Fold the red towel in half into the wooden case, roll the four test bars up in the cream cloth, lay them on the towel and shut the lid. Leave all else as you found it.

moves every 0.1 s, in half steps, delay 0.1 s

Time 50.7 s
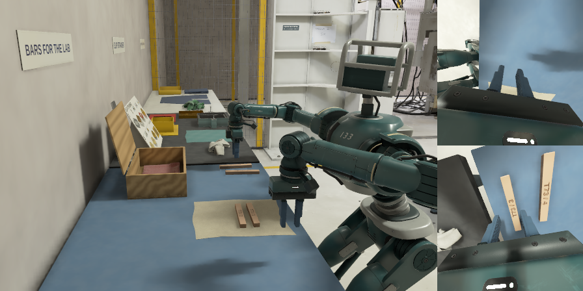C516 R520627650500600500512500401042e588582680 L548616464500600500401500490026e607568419

hold
R500500500
hold
hold
R501520496
R502540491500498500500
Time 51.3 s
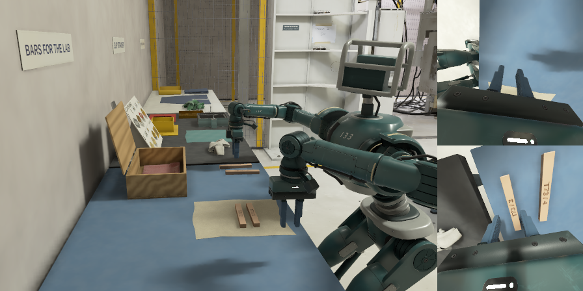C516 R520628649499600500512500401042e588582680 L548616465500600500401500490026e607568419

R502546493
R501540496500498500500
R501536496
R500530498
R500518500
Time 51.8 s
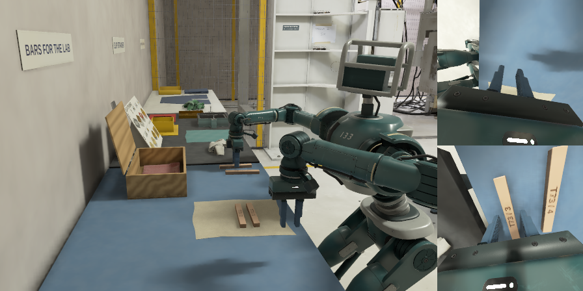C516 R521639648500600500514500401042e589584680 L548616465500600500400500490026e607568419

hold
hold
R500500500500500500460
R500500500500500500460
R500500500500500500460
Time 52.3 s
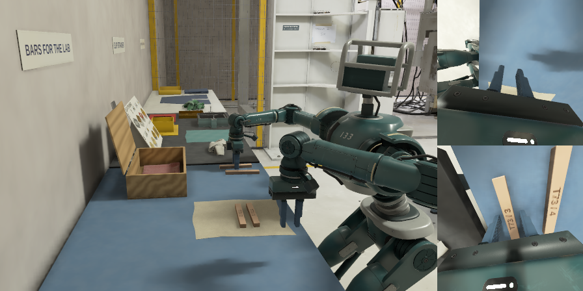C516 R521640648500600500514500401035e589584680 L548616465500600500400500490026e607568419

hold
hold
hold
R500496500
R500474500
R500448500
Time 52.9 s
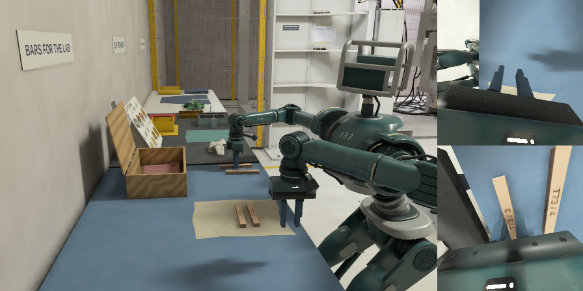C516 R521639648500600500514500401019e589584680 L548616465500600500401500490026e607568419

R500436500
R500442500
R500464498
hold
R500498500
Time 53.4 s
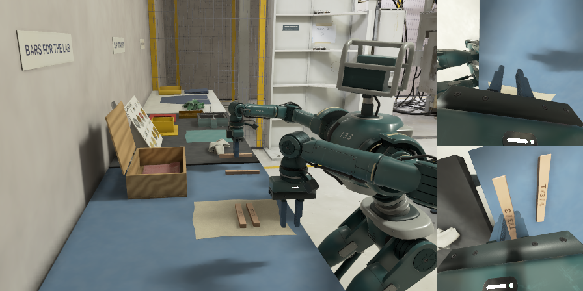C516 R521627648500600500514500401019e588583680 L548616465500600500401500490026e607568419

hold
R500500492500496500500
R499500455500484500500e479492491
R498498414500470500500e459490483
R498498396500464500500e447488476
R497498394500462500500
